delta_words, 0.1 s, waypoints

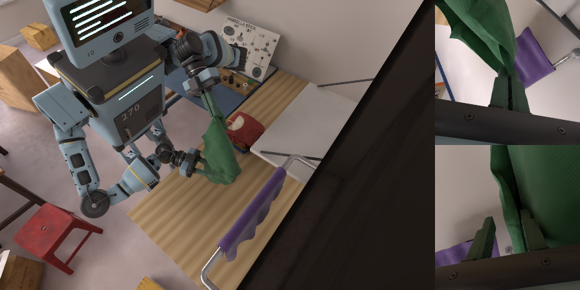R -51 841 479, 94 14 -31, 32 0 95, 36. L -33 546 516, 35 62 -70, 78 -61 -15, 2. Base. Camera 1854, -3 81 58, 100 4 0

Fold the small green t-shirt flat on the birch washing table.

R right 5 down 11 near 3 tipaway 0 L down 1 close 2 B500500500
